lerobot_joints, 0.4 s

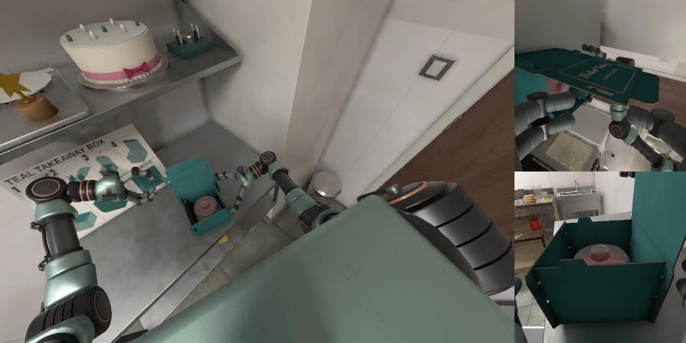R joints 14 8 71 82 -94 -6, 481 -71 105, -4 97 -26, 100 5 0, 126, tips 0 -89 137, 12 88 138, -12 86 139. L joints 30 13 76 80 -105 109, 545 119 231, -9 -91 -40, 9 -41 91, 47, tips 0 33 129, 12 -31 131, -12 -31 131. Torso joints 833. Base. Camera 119 -35 725, 51 -28 -81, -48 -88 0
{"right_j1.pos": 14.2, "right_j2.pos": 7.5, "right_j3.pos": 71.0, "right_j4.pos": 82.1, "right_j5.pos": -93.7, "right_j6.pos": -5.9, "right_grip.pos": 100, "right_thumb_x.pos": 0.0, "right_thumb_y.pos": -88.7, "right_thumb_z.pos": 136.7, "right_index_x.pos": 11.5, "right_index_y.pos": 87.5, "right_index_z.pos": 138.2, "right_middle_x.pos": -11.5, "right_middle_y.pos": 86.3, "right_middle_z.pos": 139.0, "left_j1.pos": 30.2, "left_j2.pos": 12.8, "left_j3.pos": 75.7, "left_j4.pos": 80.4, "left_j5.pos": -104.5, "left_j6.pos": 109.0, "left_grip.pos": 38, "left_thumb_x.pos": 0.0, "left_thumb_y.pos": 33.1, "left_thumb_z.pos": 129.2, "left_index_x.pos": 11.5, "left_index_y.pos": -31.2, "left_index_z.pos": 131.1, "left_middle_x.pos": -11.5, "left_middle_y.pos": -31.4, "left_middle_z.pos": 130.8, "t1.pos": 833.1, "forward.pos": 0.0, "left.pos": 0.0, "turn_left.pos": 0.0}

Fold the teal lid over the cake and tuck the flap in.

{"right_j1.pos": 14.0, "right_j2.pos": 6.7, "right_j3.pos": 71.6, "right_j4.pos": 81.3, "right_j5.pos": -93.4, "right_j6.pos": -5.4, "right_grip.pos": 100, "right_thumb_x.pos": 0.0, "right_thumb_y.pos": -80.6, "right_thumb_z.pos": 141.6, "right_index_x.pos": 11.5, "right_index_y.pos": 70.5, "right_index_z.pos": 146.2, "right_middle_x.pos": -11.5, "right_middle_y.pos": 82.9, "right_middle_z.pos": 141.2, "left_j1.pos": 30.8, "left_j2.pos": 11.4, "left_j3.pos": 76.1, "left_j4.pos": 80.7, "left_j5.pos": -105.7, "left_j6.pos": 115.1, "left_grip.pos": 33, "left_thumb_x.pos": 0.0, "left_thumb_y.pos": 31.9, "left_thumb_z.pos": 131.7, "left_index_x.pos": 11.5, "left_index_y.pos": -28.3, "left_index_z.pos": 130.0, "left_middle_x.pos": -11.5, "left_middle_y.pos": -27.7, "left_middle_z.pos": 129.8, "t1.pos": 833.1, "forward.pos": 0.0, "left.pos": -0.1, "turn_left.pos": 0.0}
